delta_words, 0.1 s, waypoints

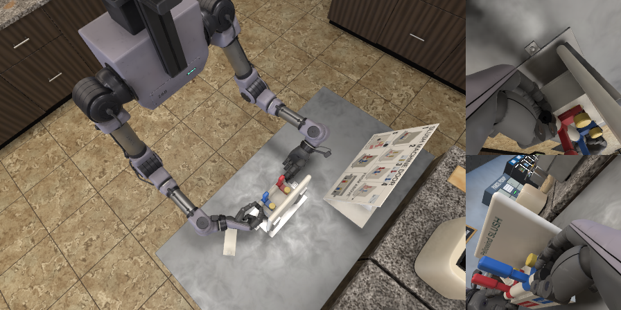R 21 1043 246, 69 -1 72, 71 19 -68, 17, tips 14 29 125, 21 58 124, 5 63 126, -12 42 58, -27 38 53. L 145 1050 376, -70 0 -71, 4 -100 -4, 17, tips 17 -30 125, 22 -62 125, 5 -62 125, -12 -42 57, -28 -39 52. Base. Camera 2010, -7 91 42, 100 7 0

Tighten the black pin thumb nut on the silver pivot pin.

R left 1 down 5 away 1 tipaway 12 cw 1 tipleft 13 close 15t502515496i500497499m500491496r500501498l500500499 L right 0 tipnear 13 tipright 13 close 15t499485495i500506499m500507497r500500500l500500500 B500500500
